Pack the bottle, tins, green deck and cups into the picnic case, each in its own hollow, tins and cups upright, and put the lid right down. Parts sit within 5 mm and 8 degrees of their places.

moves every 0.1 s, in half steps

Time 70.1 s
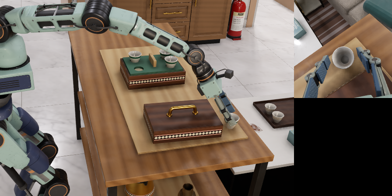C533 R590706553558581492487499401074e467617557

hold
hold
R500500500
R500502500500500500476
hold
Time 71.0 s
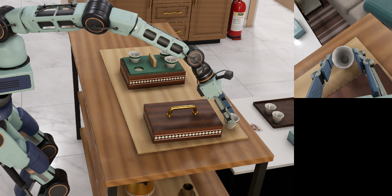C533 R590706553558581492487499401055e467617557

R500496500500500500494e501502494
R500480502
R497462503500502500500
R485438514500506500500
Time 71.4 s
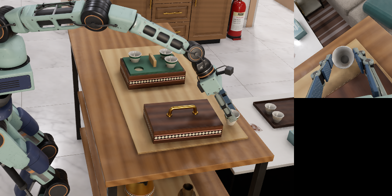C533 R589701553558581491486499401055e467615557

R467426528500510500500
R449430546500512500500
R433450558498512502500
R425468566498514502500
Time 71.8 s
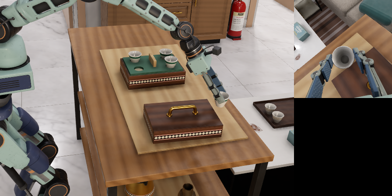C533 R577687564558581486477499403055e460593565

R423480566500514502500
R421488569500512502500e458436571
R421490569500512502500e458446571
R421490569500514502500e455452576
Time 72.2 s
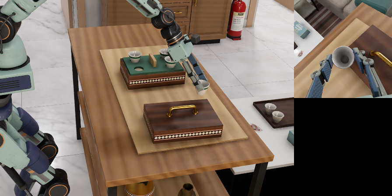C533 R560684578556581481468500405055e451579581

R420488571498514502500e453456576
R420488571498512500500e450462571
R422488571498512500500
R422490571500514502500
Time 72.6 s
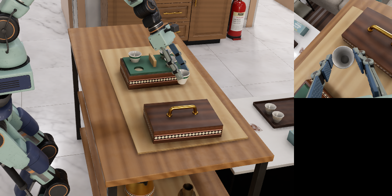C533 R542682593554581476459500409055e440570597

R422488571500514502500
R421488569498512500500
R421490569498512500500
R422490573500512500500
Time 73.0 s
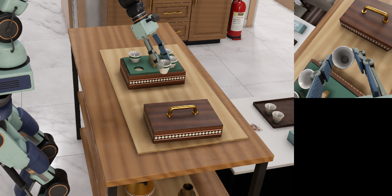C533 R525679608552580471451500413055e428565607

R423490570500512502500
R422494571500512502500e466488522
R423502568500512500500e471494525
R433518560498512500500
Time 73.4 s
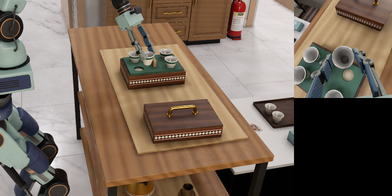C533 R508679623549581466443500418055e420562613

R441534550498510502500
R468536530500506502500
R486530511502504500500
R497516503
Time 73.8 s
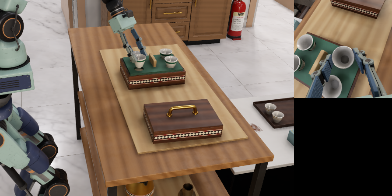C533 R501686629547581464439500421055e419565620

hold
hold
R502500500
R502502500
R500508502498500502500
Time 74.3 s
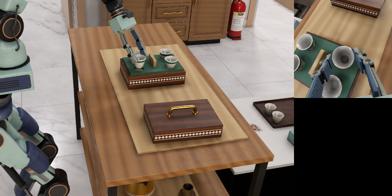C533 R501686629547581464439500421055e419565620

R501514504
R501518504
R498518502
R500516500
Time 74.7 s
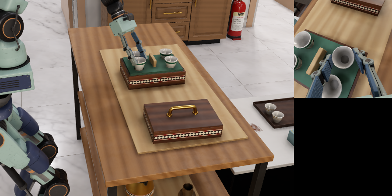C533 R501689629546581464439499421055e421567622

R500514498
R500508500
hold
hold
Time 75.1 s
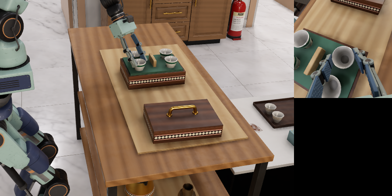C533 R502691629546581464439499421055e421568623

R500502500500502500511
hold
hold
hold
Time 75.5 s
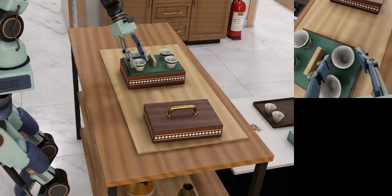C533 R502691629546581463438499421066e422569623

hold
hold
R500478500
R502454498500498502500
R507438486502490508500
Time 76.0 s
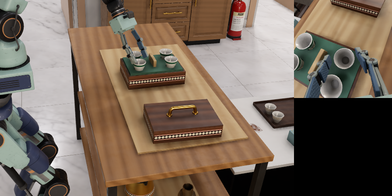C533 R502685629546581464440499420066e420566621

R517438467503484512500
R532454440504478518500
R543478419504474520500
R551498409507474521500
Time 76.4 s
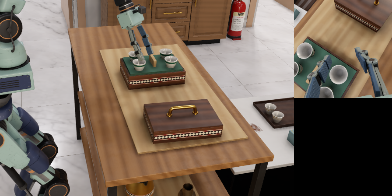C533 R509677615540588474455494411066e421559605

R551506407507472521500
R550510405505472521500
R550512405505472521500
R549514409504472520500
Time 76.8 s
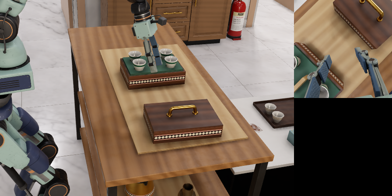C533 R521679595529594485475492404066e430561589

R550512405506470519500
R549512405506472519500
R549512405504472520500e555550416
R549514407504472520500
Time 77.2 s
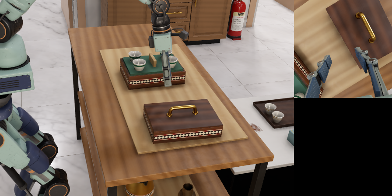C533 R532681574517598494497494400066e442569571

R549514405504472520500
R549512407504472520500
R547512416504474518500
R538510430503480514500
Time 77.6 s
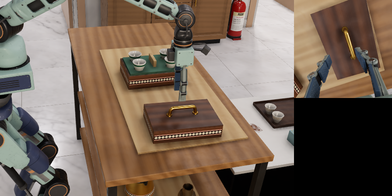C533 R542684555502600500517499402066e455587558

R526506453502488508500
R513500477
R504500491498498500500
hold
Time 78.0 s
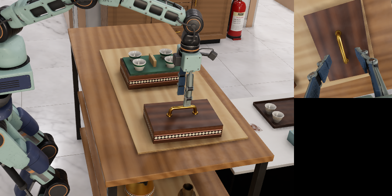C533 R544685550499600500522500402066e459595555

hold
R502514502500500498478
R505528503
R505540503
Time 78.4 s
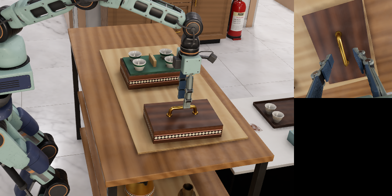C533 R545689551500600500522500402049e459596555

R502544502
R500540500
R500528500
R498514502
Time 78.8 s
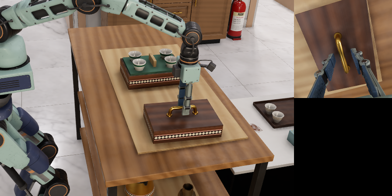C533 R545696551500600500522500402044e461600555

hold
R500498500
hold
R500500500500500500460
R500500500500500500460
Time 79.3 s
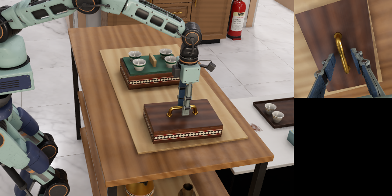C533 R545696551500600500522500402044e461599555

R500500500500500500460
R500500500500500500463
hold
hold
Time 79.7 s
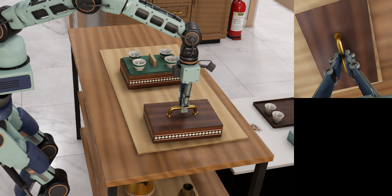C533 R545696551500600500521500402012e461600555

R500496500
R500480500
R499458504
R497432521
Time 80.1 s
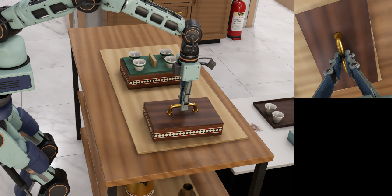C533 R545692551500600500521500402012e460598556

R489416541500498500500
R481422564
R475438579
R473454592
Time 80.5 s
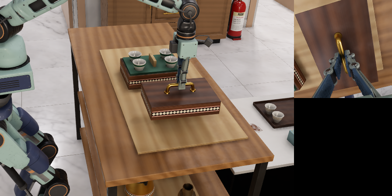C533 R541677564501600500522500403012e455586562

R473464598500498502500e479464533
R471470601
R471472599500498500500
R469470601
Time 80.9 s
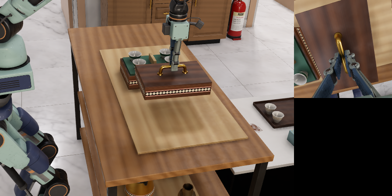C533 R534670586500600499523499403012e451578570

R469470601500498500500
R471472599
R471472601502498502500
R471472601
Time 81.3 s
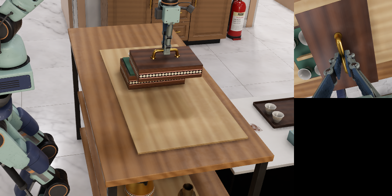C533 R528664608500600499524499403012e447574580

R473472600500498500500
R469476601
R471484599500498500500
R474504594e502508534
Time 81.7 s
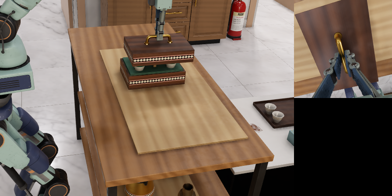C533 R521660630500600499525499403012e445573590

R477530581502498500500
R484558555
R492570526500498500500
R497562507
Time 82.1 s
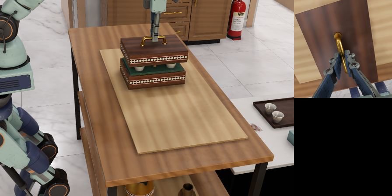C533 R517671642500600499527499404012e448577595

R500538500
R500514498
hold
hold
hold
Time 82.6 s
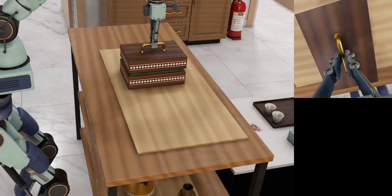C533 R517676642500600499527499404012e449578596

hold
hold
R498496498
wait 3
R502504502502500500500
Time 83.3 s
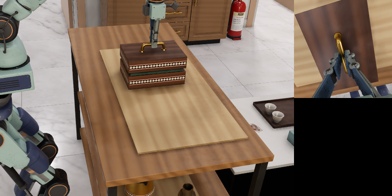C533 R517676642500600499527499404012e449578596

R502508502
R500512502
R500512500
R500514500
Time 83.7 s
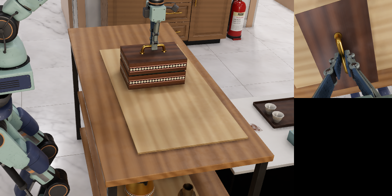C533 R518679642500600500527500404012e449579596

R500512500
R498506500
hold
hold
R500504500502500500534
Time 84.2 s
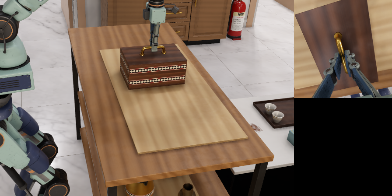C533 R518680642500600500527500404012e450579596

hold
hold
R498500500
hold
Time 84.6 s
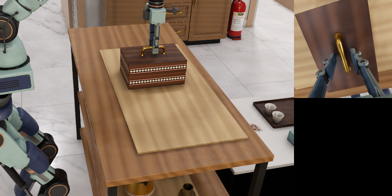C533 R517681642500600501527501404045e450579595

hold
hold
hold
R491482496500500500534
R481462490
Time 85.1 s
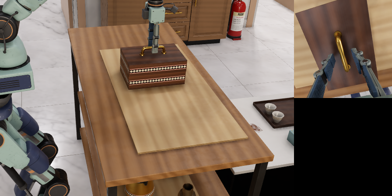C533 R516678642500600501527501404051e449578595

R470440484
R463428482498500500500
R461422480
R459422481
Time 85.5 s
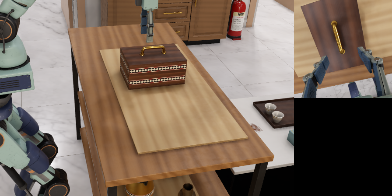C533 R508663638501600500527500404080e439568591

R468442485
R479462490
R490482494
hold
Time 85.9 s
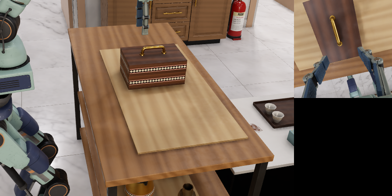C533 R504655636501600500527500404080e433562589

hold
R502500502
hold
R500500500
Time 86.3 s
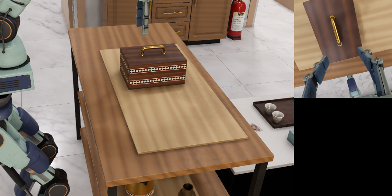C533 R504655636500600500527500404080e433563589

hold
hold
hold
hold
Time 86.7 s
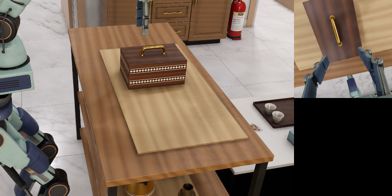C533 R504655636500600500527500404080e433563589

hold
hold
hold
hold
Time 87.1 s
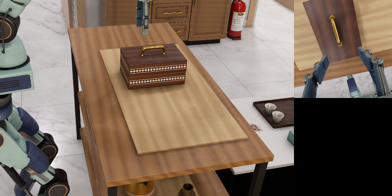C533 R504655636500600500527500404080e433563589

done
